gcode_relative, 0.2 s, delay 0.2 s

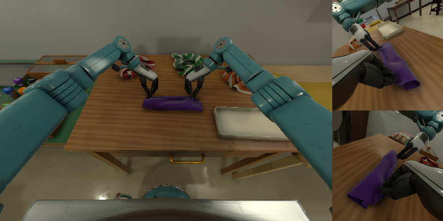R 562 -124 857, -33 1 -94, 0 100 1, 0, tips 14 39 125, 21 49 125, 2 47 125. L 563 74 862, -33 -2 -94, -1 100 -2, 0, tips 13 -40 125, 23 -48 125, 4 -43 124. Base. Head 0 55. Camera 164 0 1292, 57 0 -82, 0 -100 0

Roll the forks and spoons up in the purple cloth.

T1 G91 G1 X0.4 Y0.0 Z-2.0
T2 G91 G1 X0.2 Y0.1 Z-1.4
